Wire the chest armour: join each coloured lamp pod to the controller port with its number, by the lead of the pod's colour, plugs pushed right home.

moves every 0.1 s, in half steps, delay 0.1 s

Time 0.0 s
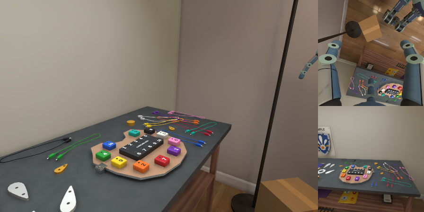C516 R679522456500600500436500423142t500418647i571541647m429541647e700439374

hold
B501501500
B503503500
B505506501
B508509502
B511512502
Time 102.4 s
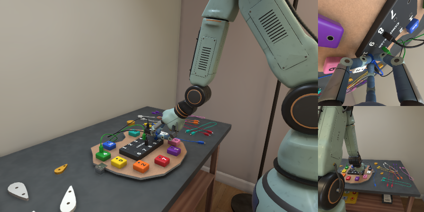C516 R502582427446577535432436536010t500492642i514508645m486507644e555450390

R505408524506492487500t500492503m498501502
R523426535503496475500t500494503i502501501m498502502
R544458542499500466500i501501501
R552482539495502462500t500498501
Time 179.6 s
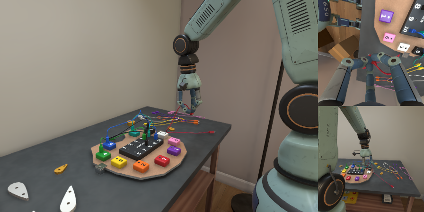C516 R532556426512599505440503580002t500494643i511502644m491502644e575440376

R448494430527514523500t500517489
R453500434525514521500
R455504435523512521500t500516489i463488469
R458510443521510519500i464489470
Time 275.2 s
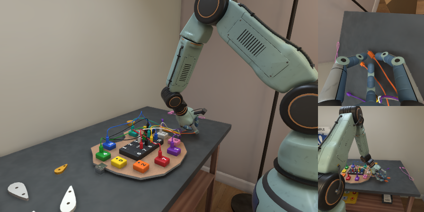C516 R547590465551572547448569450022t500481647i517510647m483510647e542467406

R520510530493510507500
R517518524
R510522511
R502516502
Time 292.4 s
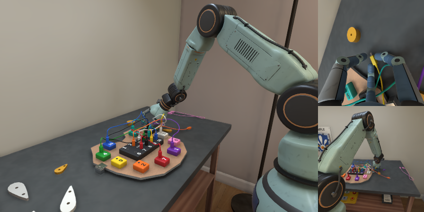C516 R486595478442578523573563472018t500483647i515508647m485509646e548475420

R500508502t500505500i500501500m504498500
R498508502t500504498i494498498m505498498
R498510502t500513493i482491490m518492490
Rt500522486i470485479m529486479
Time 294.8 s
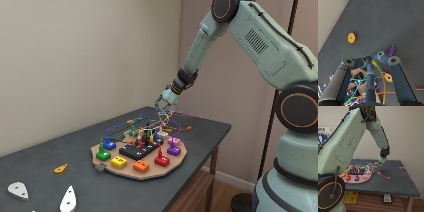C516 R504577485449584521583554485002t500495643i513501645m492503644e559462415

R536436437510474472500t500515490i471489480m524489483
R517444429508474473500
R502450425508474473500
R488458423509474475500m523488483
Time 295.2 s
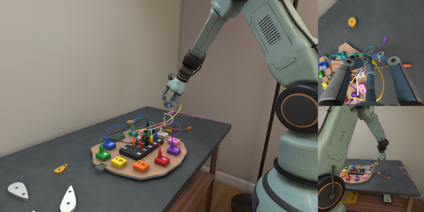C516 R513562471463591519593536508002t500495643i513501646m492503644e566449397

R476464425511474474500i471490480
R468470426510474472500
R462476430509476475500
R460482431509476475500
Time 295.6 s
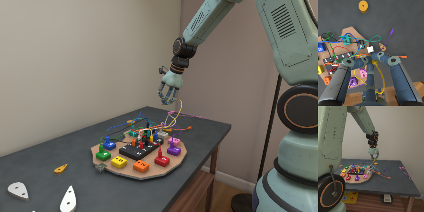C516 R507555455477595521595516528002t500494643i513501645m492503644e566444386

R458488431509474475500
R458490431511474474500
R458494431511476474500
R456498431509476475500
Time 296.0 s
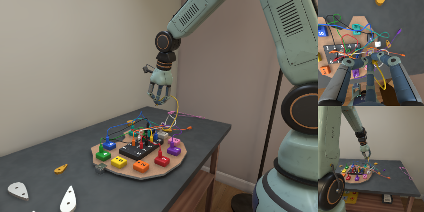C516 R499552440491596525589496546002t500494643i513501645m492503644e563444382

R454502430509474475500
R454504432511474476500
R454508430511474476500
R454512428509476475500
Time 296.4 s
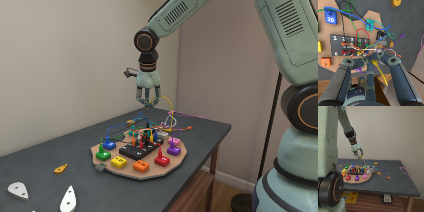C516 R490552427502595532578478559002t500494643i513501645m492503644e557446380

R452514426509476475500
R451518424509476475500
R453522424509476475500
R453532422511474476500
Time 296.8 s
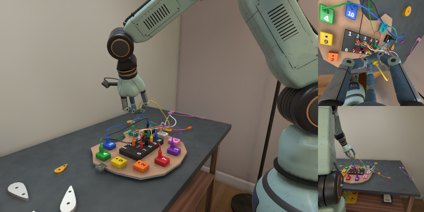C516 R479555409515590541557458571002t500494643i513501645m492503644e542454374

R455542419511474476500
R457554419509476477500
R461566424509478477500
R470572444507482481500
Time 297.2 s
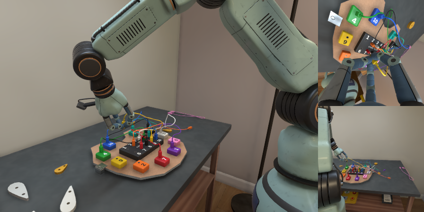C516 R470565393522583551535444575002t500494643i513501645m492503644e526467365

R484568468504486487500
R494554487501492494500
R497536494
R500520498
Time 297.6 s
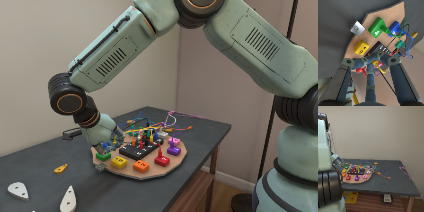C516 R467577386525579556523439576002t500494643i513501645m492503644e520475362

hold
hold
R500500500
hold
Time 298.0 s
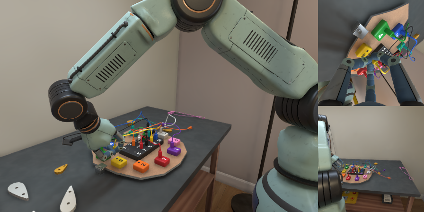C516 R467580386524579556523439576002t500494643i513501645m492503644e519476361

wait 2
R502512502505500503500
R505522505507500507500
R505524505
R505518503
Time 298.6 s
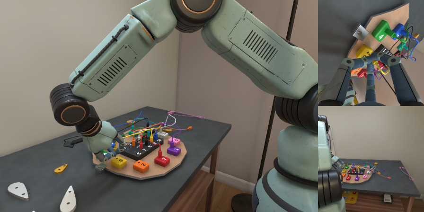C516 R467583387522578558525438574002t500494643i513501645m492503644e518477361

R504514499i470491480m522487483
R502514498
R500514498t500514491
R498512500
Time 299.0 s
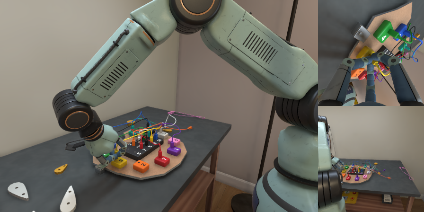C516 R468585387522578558525438574001t500495643i513502646m492503644e518477361

R499510504
R501510504i471489480
Rt500513492
hold
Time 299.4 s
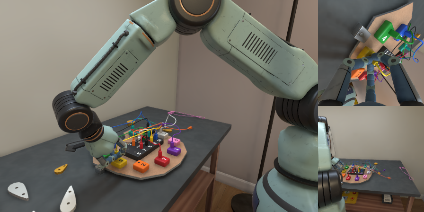C516 R468585387522578558525438574001t500496643i512502646m492503643e518478361

hold
R500516502i472490481
R500522502t500512492m521487484
R498524502i473489482m522489485
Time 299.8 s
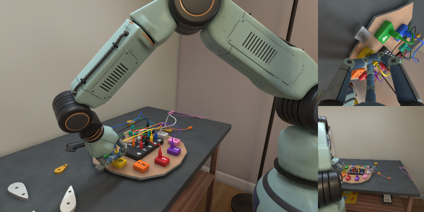C516 R468585387522578558525438574001t500496643i512502646m492504643e517478361

R500524502
R500522502t500512492i473488481
Ri472488481m523486484
Rt500511492i472487480
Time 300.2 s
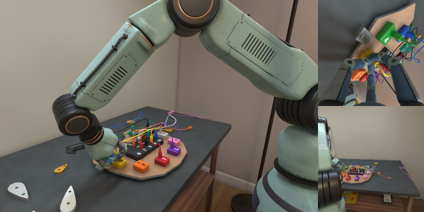C516 R468587387522578559526437574001t500498642i512504646m492506643e517479361

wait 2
R500508502t500505497i485493492m512492493
R500500502t500500501i499500500m501500500
R500500502t500498500i501501500m499501500
Rt500497499i503502500m497502500
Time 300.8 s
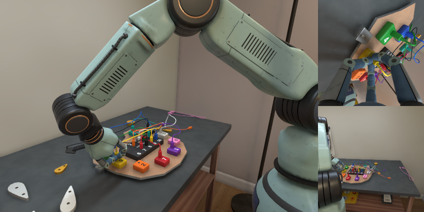C516 R468586387522578558525438574004t500496643i514504647m491507644e517478361

R500500502t500491500i503503499m495503500
R500492500t500489503i503505500m492504502
R496472488499498504500t500490503i501504500m494502502
R491450475497494508500t500491504i500502501m498500502
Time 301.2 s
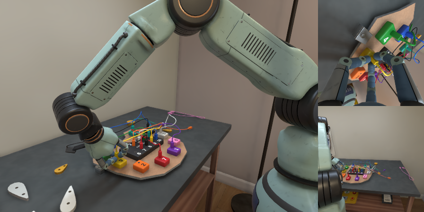C516 R468585387522579558525438574017t500487644i517508646m485510645e518476361

R489430465494494515500t500496502
R489418465491498519500
R498422484485506522500
R505432509481514523500
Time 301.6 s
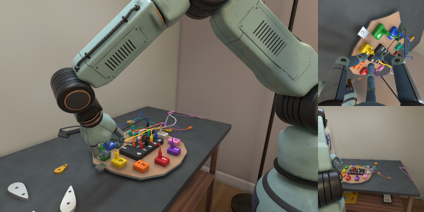C516 R465572380511583555529444578022t500481647i517509647m484510646e526467360

R515446534481522523500
R523460547481526521500
R525472553482526519500
R524480557484528518500
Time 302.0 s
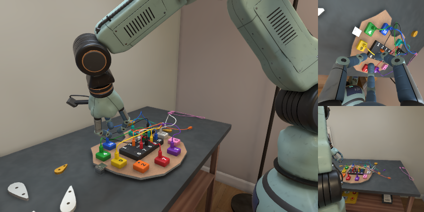C516 R469559387503591540551464578021t500481647i517509647m484509646e541454368

R524484557484530518500
R524486555484530518500
R523490551486528516500
R523492551488528518500
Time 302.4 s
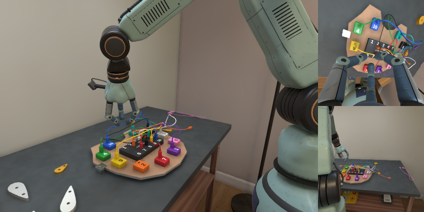C516 R473556397498595530569479569021t500481647i517509647m484509646e548450373

R523496551488530518500
R523496551488530518500
R523498549488530518500
R523498547491530519500
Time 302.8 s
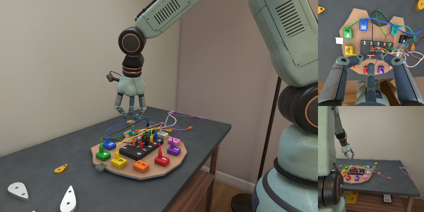C516 R478555408491597522584495553021t500481647i517509647m484509646e554447377

R523500549493532519500
R523500549493532519500
R521500548492530517500
R521500548494530519500
